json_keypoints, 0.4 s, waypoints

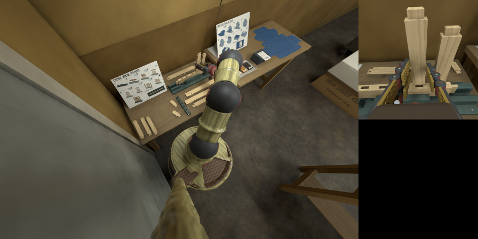R 610 -574 204, 89 -13 -43, -14 -99 1, 33. Base. Camera 22 147 1041, 30 -25 -92, -63 -77 0
{"arm": {"points": [502.7, -558.3, 255.1, 613.9, -548.0, 203.8, 606.3, -600.6, 204.3]}, "base": [0.0, 0.0, 0.000]}

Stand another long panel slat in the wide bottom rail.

{"arm": {"points": [503.5, -560.0, 245.1, 614.0, -553.2, 193.8, 607.9, -597.2, 194.2]}}
